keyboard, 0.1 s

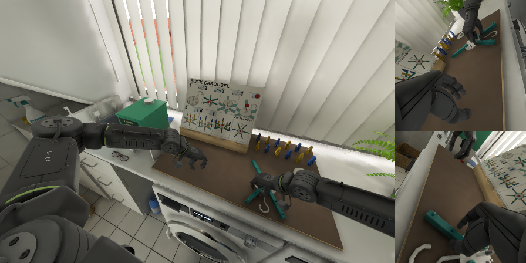R 252 540 279, -1 100 1, -57 -1 82, 14, tips 13 20 104, 12 59 106, 6 36 59, -9 35 54, -18 33 48. L 2 491 364, 1 100 -1, -95 1 -32, 25, tips 13 -20 104, 20 -58 105, 5 -58 105, -8 -34 56, -18 -33 50. Base. Head 24 38. Camera 573, 0 62 78, 100 0 0

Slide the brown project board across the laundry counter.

R> a1 r16 x1 little -1 0 1
